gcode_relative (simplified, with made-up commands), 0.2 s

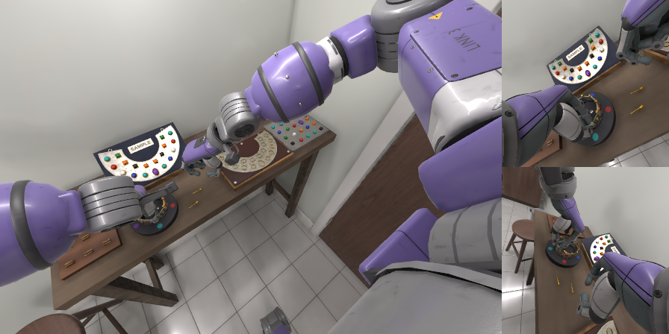R 478 -109 76, 0 0 -100, 65 76 0, 6, tips 17 32 106, 18 62 108, 6 43 74, -10 40 66. L 459 50 44, -11 0 -99, -99 -10 11, 2, tips 15 -37 124, 23 -54 125, 6 -55 125, -10 -42 56. Base. Head -34 52. Camera 148 -42 509, 51 -34 -79, -56 -83 0

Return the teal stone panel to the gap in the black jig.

T1 G91 G1 X0.0 Y0.0 Z0.0 A0.0 B0.0 C0.0 S6.3
T2 G91 G1 X0.0 Y0.0 Z0.0 A0.0 B0.0 C0.0 S6.1
T2 M100 (thumb) -0.1 1.6 0.2
T2 M100 (index) -0.2 -2.8 0.0
T2 M100 (middle) -0.1 -2.3 0.2
